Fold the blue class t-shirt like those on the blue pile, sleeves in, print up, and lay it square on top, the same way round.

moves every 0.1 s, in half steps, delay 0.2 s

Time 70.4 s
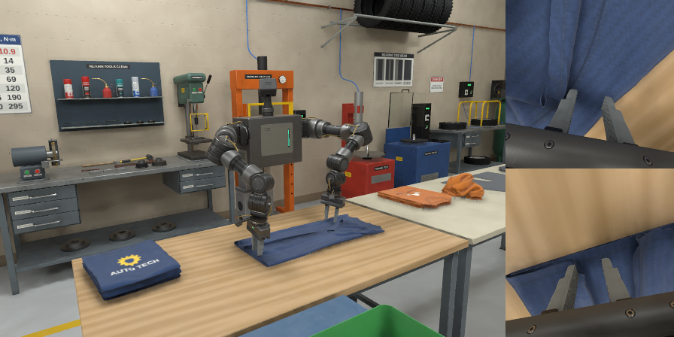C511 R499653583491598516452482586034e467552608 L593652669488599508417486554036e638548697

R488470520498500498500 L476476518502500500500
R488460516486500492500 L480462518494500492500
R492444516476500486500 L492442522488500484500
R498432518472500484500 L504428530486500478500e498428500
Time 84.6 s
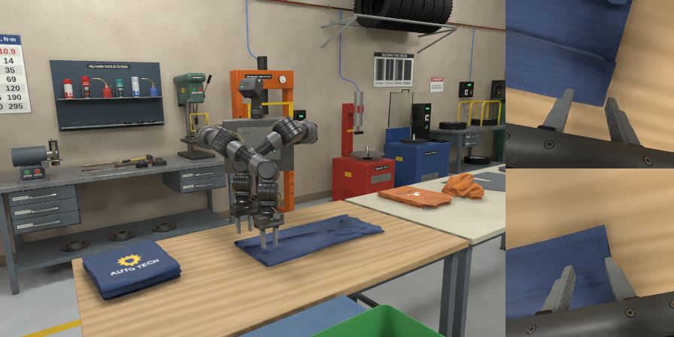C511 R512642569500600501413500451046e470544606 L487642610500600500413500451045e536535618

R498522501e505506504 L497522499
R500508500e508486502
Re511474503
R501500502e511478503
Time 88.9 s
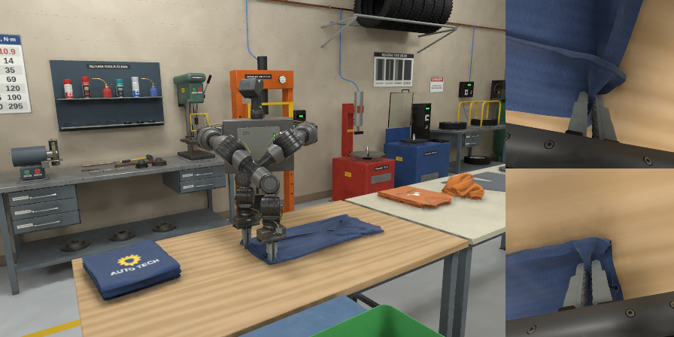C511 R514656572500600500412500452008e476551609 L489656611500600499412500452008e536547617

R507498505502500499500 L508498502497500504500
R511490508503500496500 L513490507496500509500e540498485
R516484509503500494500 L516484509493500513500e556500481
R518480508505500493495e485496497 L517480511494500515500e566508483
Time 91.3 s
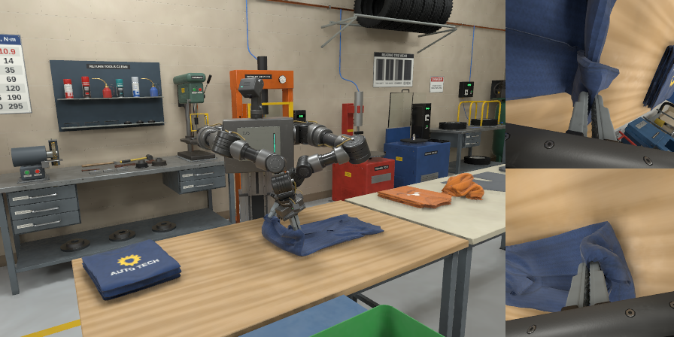C511 R542633587529594516417533455004e471545607 L517632627445578470432437463007e610556620

hold
hold
hold
hold
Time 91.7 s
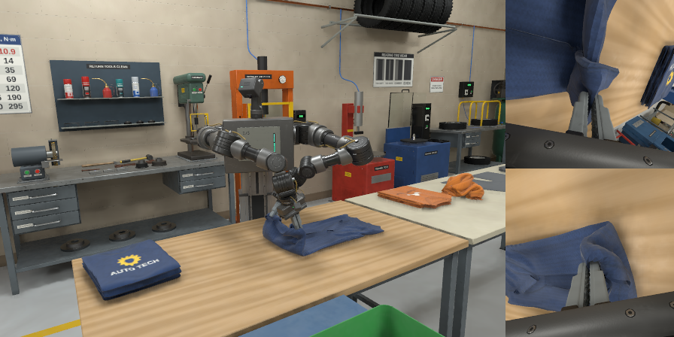C511 R543632587530594516418534455004e472544607 L518632628444577469433436463007e614558622

hold
hold
R498500501 L498498501
R497500499
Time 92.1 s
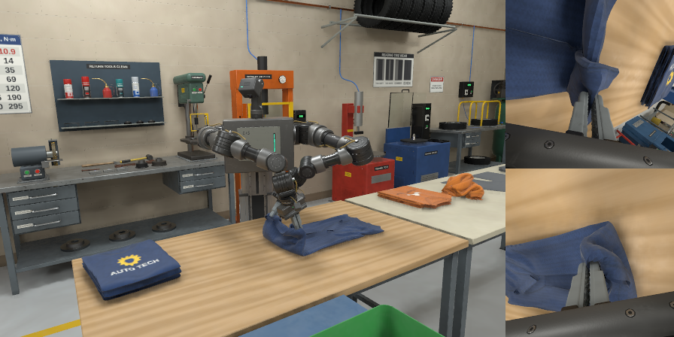C511 R543632588530594516418534455004e472544607 L518632628444577469433436463007e614558622

R497500499 L498500501 B500500502
R497500499 L497500499 B500500504
R497500499 B500500506
R495498498500502500500 L496500497498502501500 B499500507
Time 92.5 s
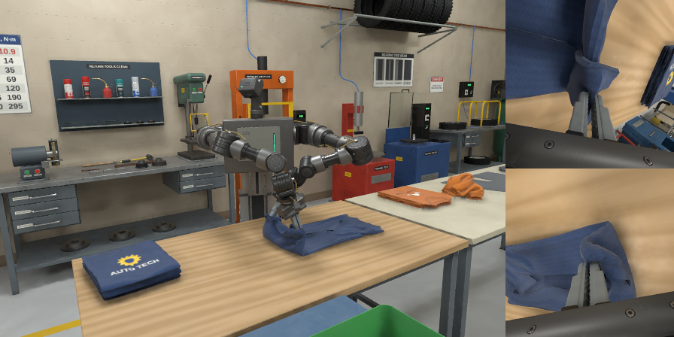C511 R543632588530594516418534454004e471544607 L518632628444577469433436463007e614558622

R491498496 L495500498 B499500508
R488498495502502499500 L492500497500504500500 B499500509
R486500494502504499500 L489498497e489490492 B499500510
R483502493 L487500496500504500500e489494492 B499500512
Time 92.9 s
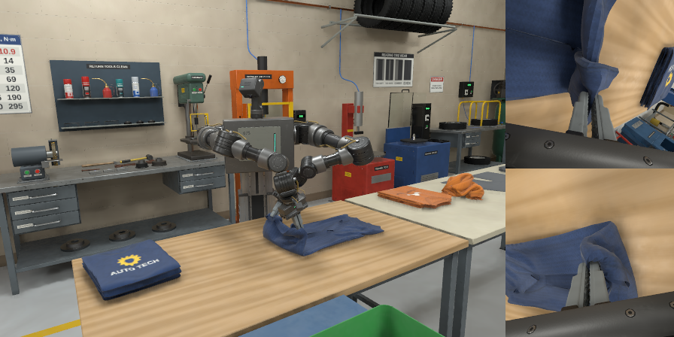C511 R545632588529594517418534453004e472544606 L519632628444577468433436462007e615559624

R481500494500504500500 L487500497501504502500e491494496 B499500514
R480498492500504500500 L488500497501504502500e494498496 B499500515
R478498491500506500500 L485498496500504500500e488500493 B499500515
R473500490500506500500 L480498496500506500500e483500492 B499500516
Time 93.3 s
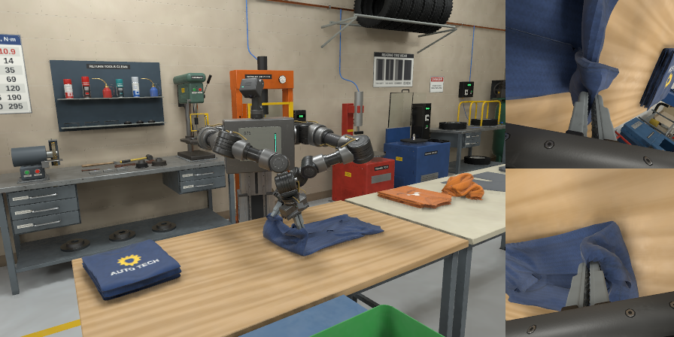C511 R546632588529594518419534453004e473544604 L520632628444577468434436461007e616557627

R471500489500506500500 L480500494500508500500 B499500518
R468500487500506500500 L479500492498506501500 B498500519
R469500487500506500500 L478500494500506500500 B498500520
R467500487500508500500 L476500494500508500500 B498500521
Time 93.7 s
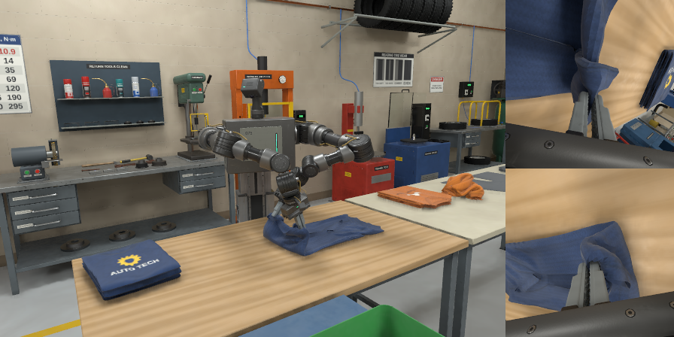C511 R547632589529594518419534452004e473544601 L521632628445577467434436461007e618557632

R465498486500508500500 L476498492500508500500 B499500521
R462500484500508500500 L474500492500508500500 B498500521
R460500482499508498500 L471500491500508500500 B498500523
R459500484500508500500 L472500492500510500500 B498500524
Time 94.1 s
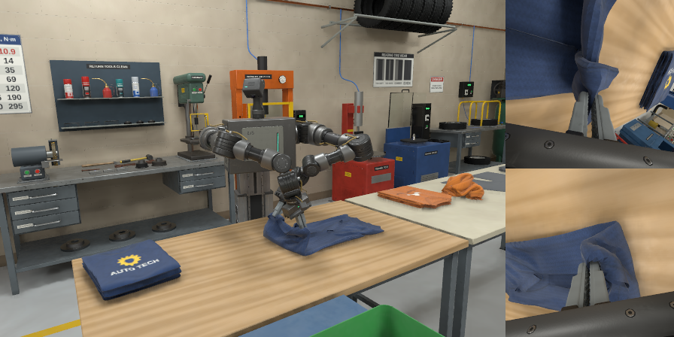C511 R548632589529594518419534451004e473544598 L521632628445577467434436460007e619557637

R460498485500510500500 L473498494498510501500 B498500524
R460500482500510500500 L473498491498510501500 B498500524
R456500483500510500500 L469500492501508502500 B498500525
R454500482500510500500 L468500489500510500500e473494484 B498500525
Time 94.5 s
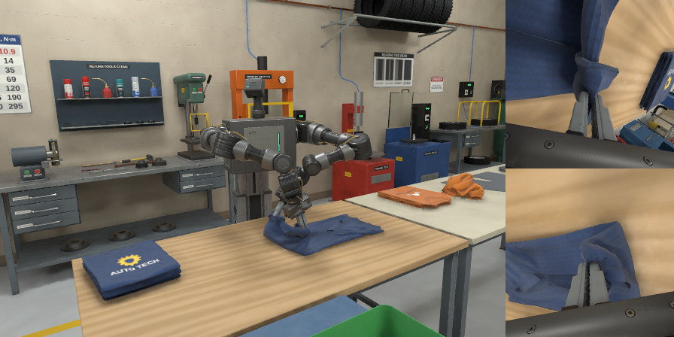C511 R549632589529594518420534451004e473544594 L522632629445577466434436460007e620557643

R455500482502510500500 L467500491500510500500e471492482 B498500525
R455500481502510500500 L467498490500510500500 B498500525
R453500480500510500500 L468500492500510500500 B498500526
R454498481500510500500e451492488 L470498489500510500500 B498500526
